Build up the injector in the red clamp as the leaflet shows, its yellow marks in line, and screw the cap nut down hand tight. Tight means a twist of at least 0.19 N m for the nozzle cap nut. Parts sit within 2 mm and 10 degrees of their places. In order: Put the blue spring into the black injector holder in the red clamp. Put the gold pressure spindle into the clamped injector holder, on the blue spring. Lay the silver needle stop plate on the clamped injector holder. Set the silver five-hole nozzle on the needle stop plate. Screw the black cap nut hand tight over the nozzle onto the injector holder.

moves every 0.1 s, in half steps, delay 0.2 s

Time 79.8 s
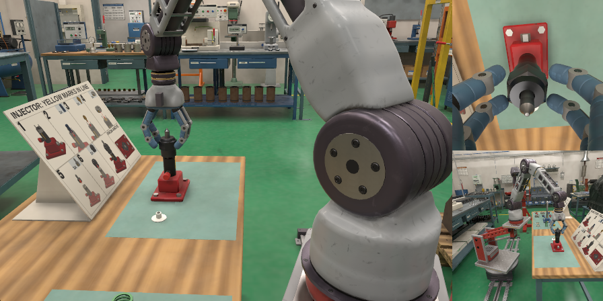C520 R459571462501600499599500510045t519470646i518530646m482530646r482469646e505454400

R500500500502382501500
R500500500501382498500
R500500500501384498500
R500500500500384500500
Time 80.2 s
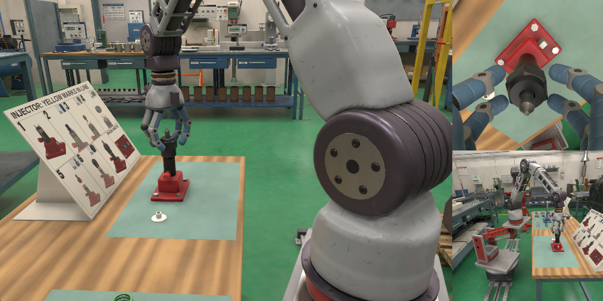C520 R459571462501600500556500583044t519470646i518530646m482530646r482470646e505454400

R500500500500384500500
R500500500500384500500
R500500500502384501500
R500500500502384501500
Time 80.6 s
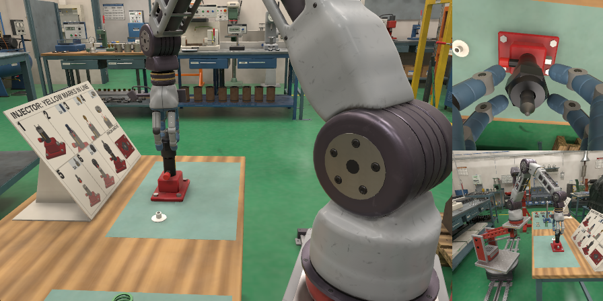C520 R459571462501600500473500596044t519470646i518530646m482530646r482470646e505454400

R500500500501384498500
R500500500501384498500
R500500500501382498500
R500498500500382500500
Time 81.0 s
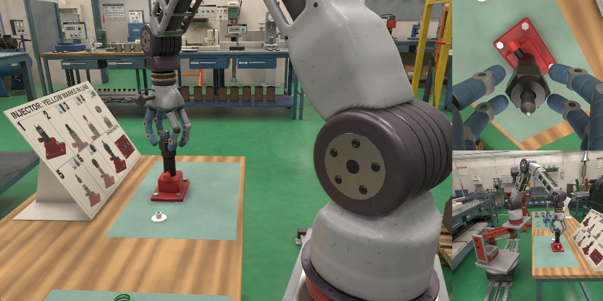C520 R459571462500600501409500541044t519470646i518530646m482530646r482470646e505454400

R500500500500384500500
R502500501501384498500
R500500500501384498500
R500500500500384500500
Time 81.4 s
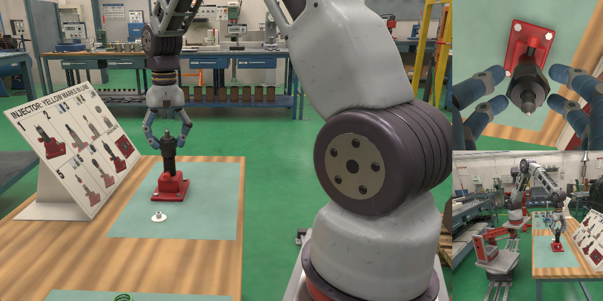C520 R459571462499600500410500457044t519470646i518530646m482530646r482470646e506454400

R500500500500384500500
R500500500500392500500
R500500500500432500500
R500500500500474500500
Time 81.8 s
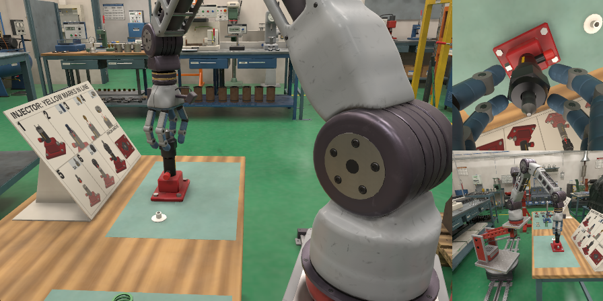C520 R459571462499600499473499404044t519470646i518530646m482530646r482470646e506454400

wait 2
Rt500501500m500499500r500501500
Rt500504500i500496500m500496500r500504500
hold
Rt500504500m500496500r500504500
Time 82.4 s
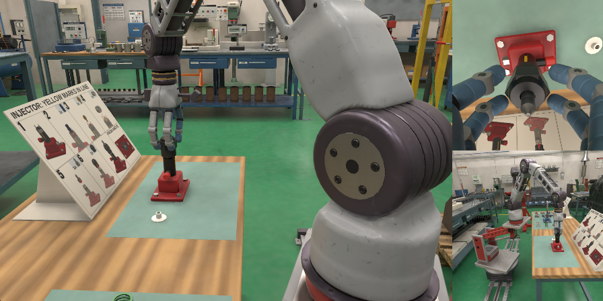C520 R459571462499600499484499401043t519471646i518530646m482529646r482470646e506454400

Rt500504500i500496500m500496500r500504500
Rt500504500m500496500r500504500
Rt500504500i500496500m500496500r500504500
R500500500500508500500t500504500i500496500m500496500r500504500
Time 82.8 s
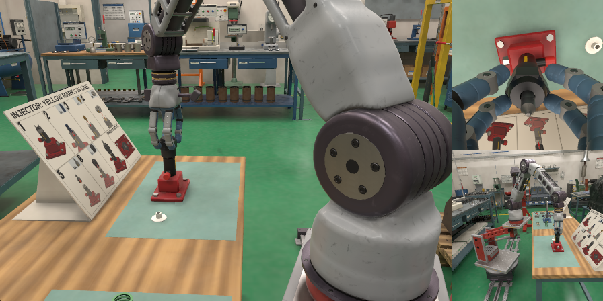C520 R459571462499600499484499401031t519477646i518524646m482524646r482476646e506454400

R500500500500548500500t500504500m500496500r500504500
R500500500500592500500t500499500i500496500m500499500r500504500
R500500500500612500500i500496501m500501500r500499500
R500500500500616500500t500501500i500500501m500498500r500501500
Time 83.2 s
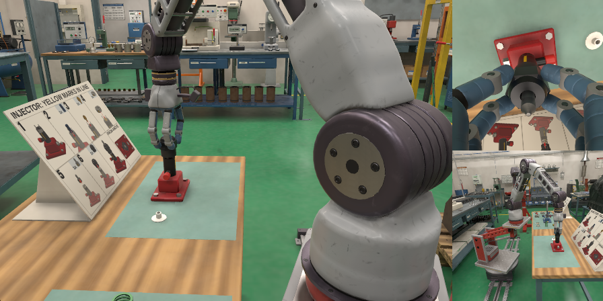C520 R459571462499600500460499408026t519479647i518521646m482522647r482479646e506454400

R500500500500618500500t500512497i500488496m500484495r500513496
R500500500499618502500t500521492i500476489m500470488r500527489
R500500500499616502500t500526488i500467482m500463481r500534482
R500500500499616502500r500532483
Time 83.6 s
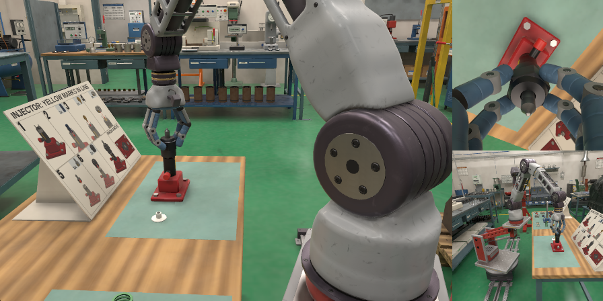C520 R459571462500600501404500471023t519480647i518519646m482521647r482481646e506454400

R500500500500618500500r500531484
R500498500500618500500m500465482
R500498500499616502500
R500498500499616502500
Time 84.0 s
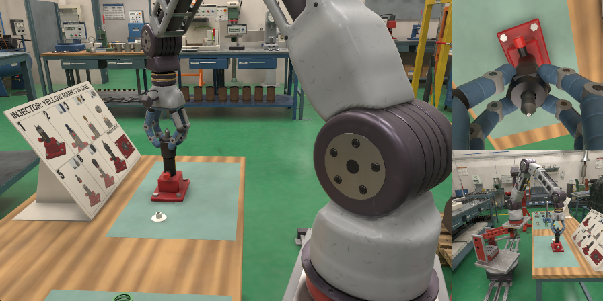C520 R459571462500600501423500563021t520481646i518518646m482520646r482483645e505454399

R500498500499618502500
R500498500499618502500
R502498501499616502500
R502498501499616502500
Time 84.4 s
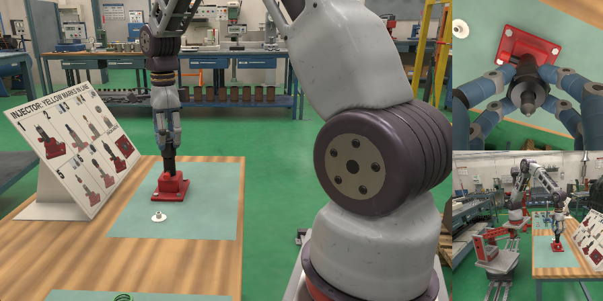C520 R459571462501600501488499599021t520481646i518518646m482520646r482483645e505454400

R500498500500616500500
R500498500500618500500
R502498501499618502500
R502498501499616502500
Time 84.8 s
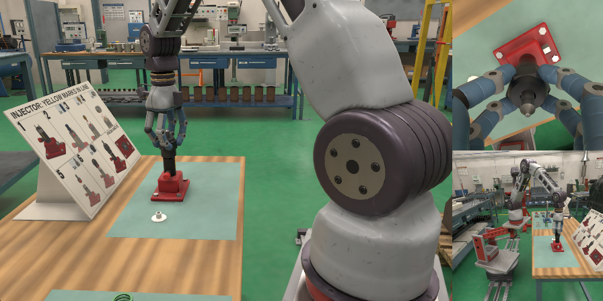C520 R459571462501600500568499573021t520481646i518518646m482520646r482483645e505454400

R502498501500616500500
R500498500500618500500
R501498498500618500500
R503498500500608500500
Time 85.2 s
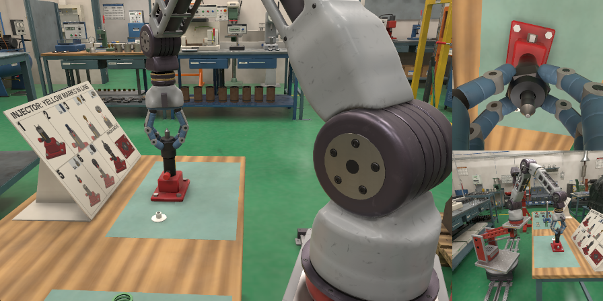C520 R459571462501600499599499484021t520481646i518518646m482520646r482483646e505454400

R502498501500568500500
hold
hold
hold
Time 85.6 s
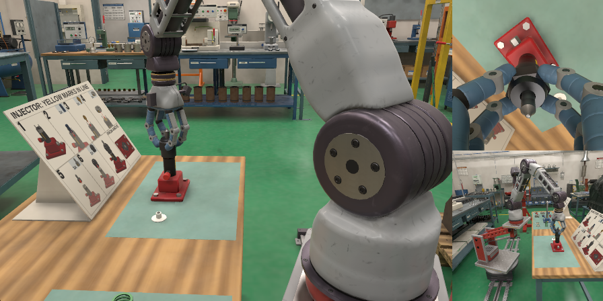C520 R459572462500600499578499437021t520481646i518518646m482520646r482483646e505454400

Rt499512495i501483493m501482493r501517493
Rt500499500i500499500m500499500r500501500
Ri500501500m500501500r500499500
hold
Rt500500499
R501500498500492500500i500501500m500500499r500500499
R501500498500452500500t500496500i500505500m500504500r500496500
R500500500502406501500t499491501i500510500m500509500r500490500
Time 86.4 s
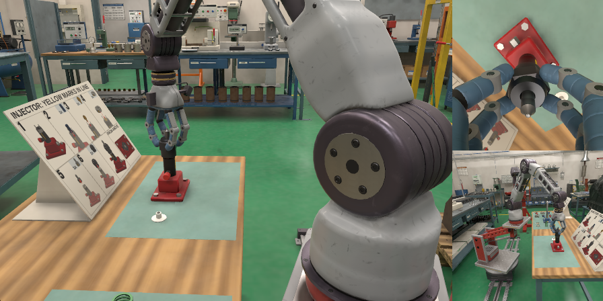C520 R459571462500600499578499437026t520479646i518520646m482522646r482479646e505454400

R500500500502384501500m500508500r500490500
R500500500501380498500i500505500m500504500r500493500
R500500500501380498500t499499500m500501500r500498500
R498500499500382500500r500501500
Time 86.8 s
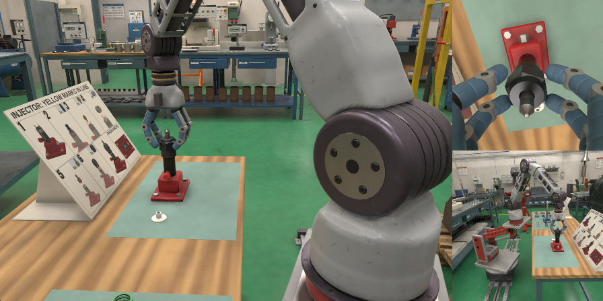C520 R459571462500600499600500501042t519470647i518529646m482530646r482470646e505454400

R500500500500382500500
R500500500500380500500
R500500500500380500500
R500500500502382501500
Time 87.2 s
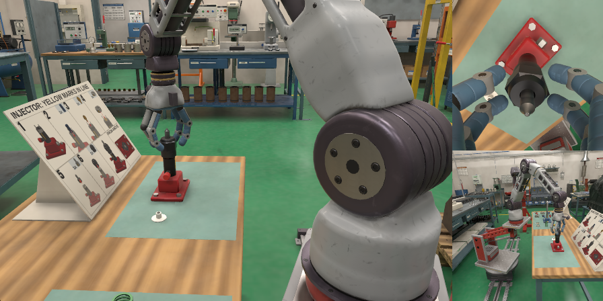C520 R459571462501600500553500585043t518470646i518529646m482530646r482470646e505454400

R500500500503382500500
R500500500501380498500
R500500500501380498500
R502500501500380500500
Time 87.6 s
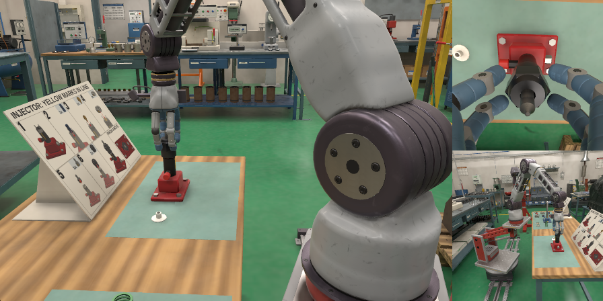C520 R459571462501600501478499598043t518470646i518529646m482530646r482470646e505454400

R500500500500380500500
R500500500500382500500
R500500500501382498500
R500500500501380498500
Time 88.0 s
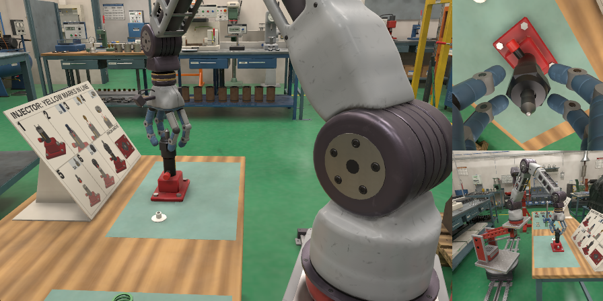C520 R459571462500600501410499544043t518470646i518529646m482530646r482470646e505454400

R498500499500380500500
R500500500500380500500
R502500501501380498500
R500500500501382498500
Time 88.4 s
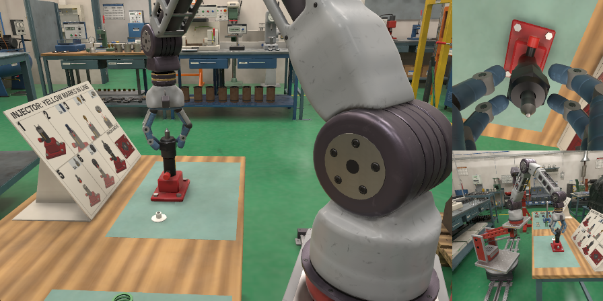C520 R459571462499600500409499458043t518470646i518529646m482530646r482470646e506454400

R500500500500382500500
R500500500500388500500
R500500500502430501500
R500500500502474501500
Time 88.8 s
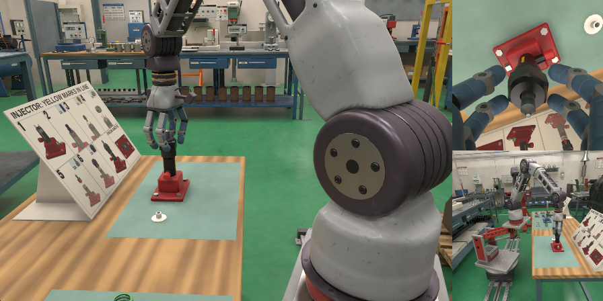C520 R459571462499600499475499403043t518470646i518529646m482530646r482470646e506454400

R500500500500496500500
hold
Rt500502500i500499500m500499500r500501500
Rt500505500i500496500m500496500r500504500
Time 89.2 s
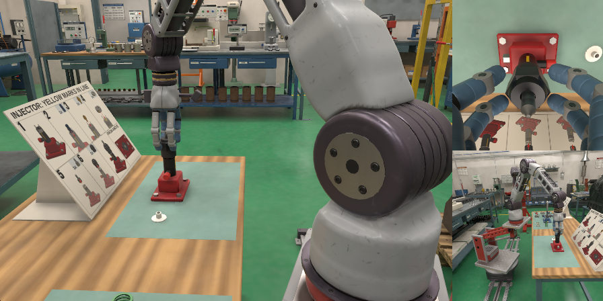C520 R459571462499600499496499400043t518470646i518529646m482530646r482470646e506454400

hold
Rt500505500i500496500m500496500r500504500
Rt500505500i500496500m500496500r500504500
Rt500505500i500496500m500496500r500504500
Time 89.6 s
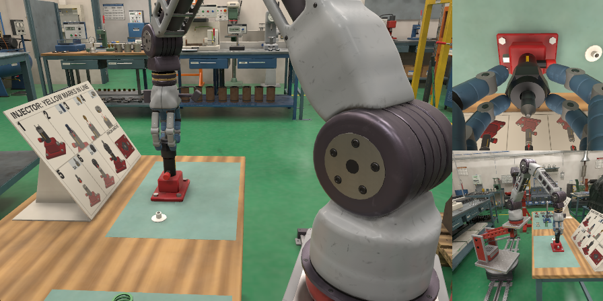C520 R459571462499600500496499400034t518475646i518526646m482526646r482474646e506454400

Rt500505500i500496500m500496500r500504500
Rt500505500i500496500m500496500r500504500
R500500500500508500500t500499500i500496501m500496501r500504501
R500500500500550500500i500499500m500501500r500504500
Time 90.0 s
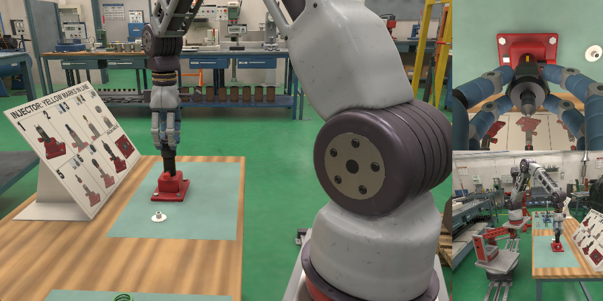C520 R459571462499600500496500400026t518480647i518522646m482522646r482478646e506454400

R500500500500594500500t500502499m500499500r500501500
R500500500500614500500t500514496i500488496m500485495r500512496
R500500500499618502500t500523491i500474489m500471488r500524489
R500500500499620502500t500527487i500466482m500463481r500533483
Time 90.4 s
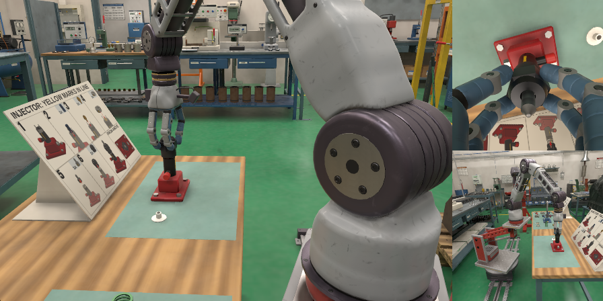C520 R459571462499600500451500413026t518478647i518521647m482523647r482480647e506454400

R500500500499620502500i500467483r500531484
R500498500499620502500
R500498500499620502500t499525488
R500498500498620499500
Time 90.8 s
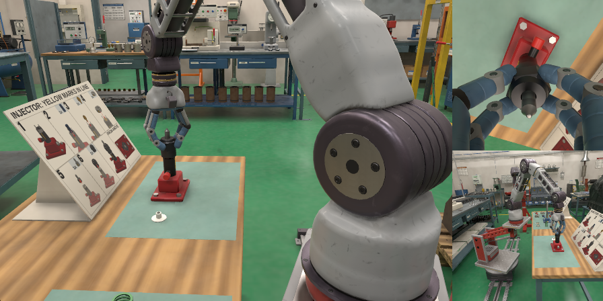C520 R459572462499600501400499494021t519482646i518519646m482520646r482483645e506454400

R500498500498620499500
R500498500499620502500
R500498500500620503500
R500498500500620500500
